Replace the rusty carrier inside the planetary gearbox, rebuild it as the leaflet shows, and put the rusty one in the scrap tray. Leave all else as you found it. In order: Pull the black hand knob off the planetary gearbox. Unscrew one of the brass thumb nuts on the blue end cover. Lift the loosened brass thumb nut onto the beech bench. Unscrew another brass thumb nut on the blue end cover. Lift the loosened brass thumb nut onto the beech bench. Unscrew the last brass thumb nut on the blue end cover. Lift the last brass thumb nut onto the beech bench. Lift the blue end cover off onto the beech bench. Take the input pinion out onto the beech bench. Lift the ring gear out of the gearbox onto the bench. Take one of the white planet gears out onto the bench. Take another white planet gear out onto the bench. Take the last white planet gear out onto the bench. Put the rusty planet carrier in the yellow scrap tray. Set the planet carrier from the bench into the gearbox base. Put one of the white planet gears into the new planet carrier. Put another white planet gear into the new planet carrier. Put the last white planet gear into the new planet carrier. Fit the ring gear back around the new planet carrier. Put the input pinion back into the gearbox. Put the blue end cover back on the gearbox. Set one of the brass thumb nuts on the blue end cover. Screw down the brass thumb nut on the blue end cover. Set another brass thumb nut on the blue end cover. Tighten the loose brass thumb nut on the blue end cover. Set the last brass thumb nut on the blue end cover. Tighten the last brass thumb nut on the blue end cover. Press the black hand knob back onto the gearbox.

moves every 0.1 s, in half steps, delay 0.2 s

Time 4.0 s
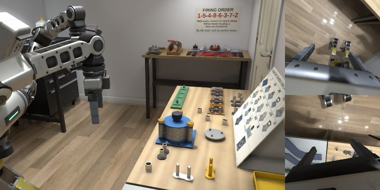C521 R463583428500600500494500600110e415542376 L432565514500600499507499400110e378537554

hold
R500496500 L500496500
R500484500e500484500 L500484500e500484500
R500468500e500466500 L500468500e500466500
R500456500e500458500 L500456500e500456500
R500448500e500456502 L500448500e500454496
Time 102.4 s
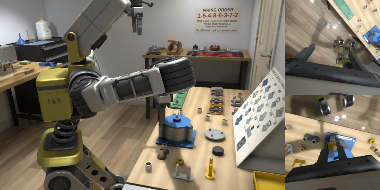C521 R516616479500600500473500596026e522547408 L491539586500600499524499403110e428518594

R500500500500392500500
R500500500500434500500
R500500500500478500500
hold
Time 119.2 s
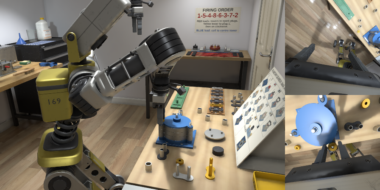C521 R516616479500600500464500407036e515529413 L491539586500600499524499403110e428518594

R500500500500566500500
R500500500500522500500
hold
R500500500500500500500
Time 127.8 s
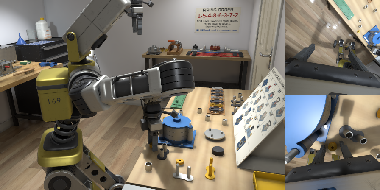C521 R507638467500600500525500403046e521548405 L491539586500600499524499403110e428518594

R500440500500474500500
R504430502500456500500
R511426507500438500500
R525426516500428500500
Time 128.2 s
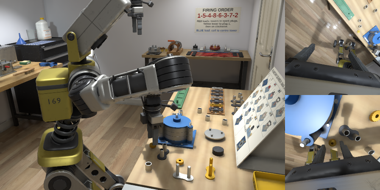C521 R507629467500600500534500406046e518544402 L491539586500600499524499403110e428518594

R540432525500424500500e493480509
R555442534500422500500
R568452543500422500500
R570464543500424500500
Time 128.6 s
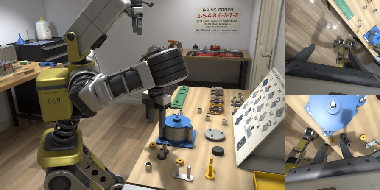C521 R512613470500600500576500435046e515539400 L491539586500600499524499403110e428518594

R563480539500424500500
R549498530500428500500
R536518523500436498500e516516525
R523534514500454498500
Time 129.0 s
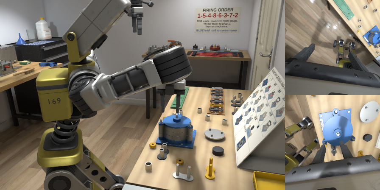C521 R527605479500600500599501488046e519540408 L491539586500600499524499403110e428518594

R513546507500476500500
R504546502
R500536500
R500522500
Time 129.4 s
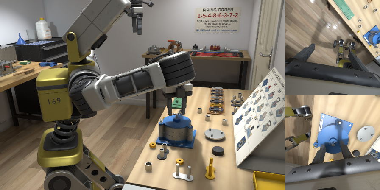C521 R532611482500600500597501523046e523545412 L491539586500600499524499403110e428518594

hold
R500502500
hold
hold
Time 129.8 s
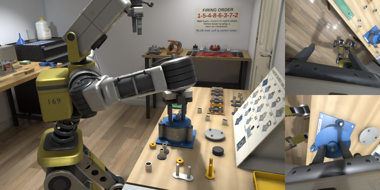C521 R532617483499600500597501523046e524547413 L491539586500600499524499403110e428518594

R500500500500500500460
R500500500500500500460
R500500500500500500462
hold
R500494500
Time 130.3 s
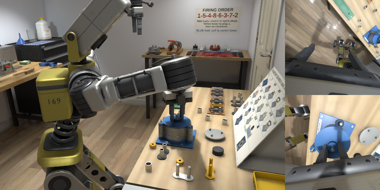C521 R532617483500600500597500523031e523547412 L491539586500600499524499403110e428518594

R500482500
R500466500
R500452500
R502440502
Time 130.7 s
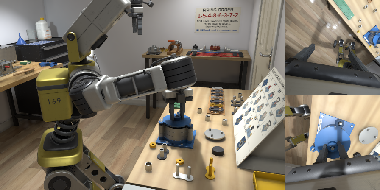C521 R532614482500600500597500523032e523547412 L492539586500600499524499403110e428518594

R502432504e488468501
R505436512e489468511
R512448523
R521464536
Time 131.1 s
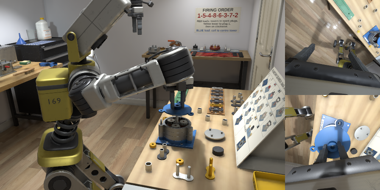C521 R533601483500600500597500523032e521541412 L491539586500600499524499403110e428518594

R530480550
R537498563
R542512575
R544526581
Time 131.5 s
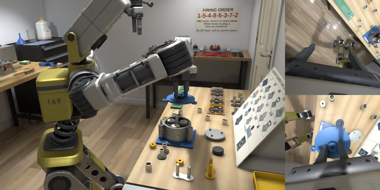C521 R538595492499600500597501523032e522538420 L491539586500600499524499403110e428518594

R544538579
R541554569
R535570559
R528582548
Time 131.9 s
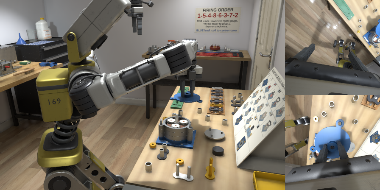C521 R548601509499600499597501523032e524543439 L491539586500600500524500403110e428518594

R521590534
R514592523
R509584513
R506570506
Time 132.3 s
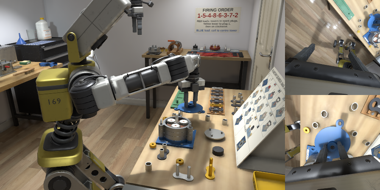C521 R553620519499600500597501523032e525555453 L491539586500600500524499403110e428518594

R502554502e501524510
R500538500500498498500
R500522500
R498512500
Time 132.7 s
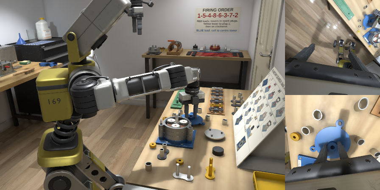C521 R554633520499600500597501523032e526563456 L492539586500600499524499403110e428518594

hold
hold
R500500500
hold
R500502500500500500512
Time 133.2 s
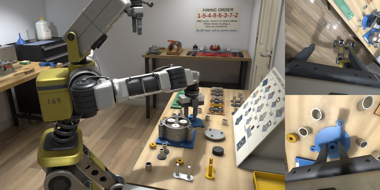C521 R554637520500600500597500524032e526565457 L491539586500600499524499403110e428518594

hold
hold
hold
R500492500
R500476498
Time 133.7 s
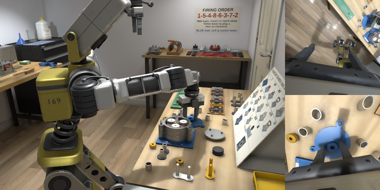C521 R554637520500600500597500524044e526565457 L491539586500600499524499403110e428518594

R500460498
R498446496
R495432488
R488422479
